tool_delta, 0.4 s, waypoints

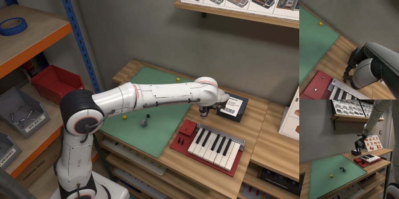R 191 810 681, -1 100 -1, 53 1 85, 3, tips 22 48 176, 23 81 178, 9 64 89, -15 60 80, -31 60 72. Base. Camera 1801, -6 71 70, 100 9 0

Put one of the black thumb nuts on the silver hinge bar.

R352478506501499501497t501510497i502490497m500500500r500500500l501500500 B500500500
